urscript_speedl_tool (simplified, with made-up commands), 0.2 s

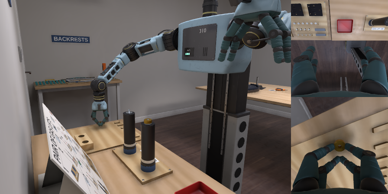R -266 385 1075, 0 100 0, 98 0 20, 19, tips 18 -17 130, 19 18 131, -19 6 130, -19 -4 131. L 241 3 448, 0 100 0, -51 0 86, 112, tips 19 66 131, 19 -66 131, -19 -66 131, -19 66 131. Base. Camera 416, 0 21 98, 100 0 0

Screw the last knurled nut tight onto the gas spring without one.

right: speedl(in_tool([-0.076, 0.041, -0.051, 0.00, 0.00, -0.33]), a=5)
right: rq_move(244)
right: set_thumb([0.000, 0.000, 0.000])
right: set_index([0.000, 0.000, 0.000])
right: set_middle([0.000, 0.000, 0.000])
right: set_ring([0.000, 0.000, 0.000])
left: speedl(in_tool([0.000, 0.000, 0.000, 0.00, 0.00, 0.00]), a=5)
left: rq_move(0)
left: set_thumb([0.000, 0.000, 0.000])
left: set_index([0.000, 0.000, 0.000])
left: set_middle([0.000, 0.000, 0.000])
left: set_ring([0.000, 0.000, 0.000])
set_base([0.000, 0.000, 0.00])
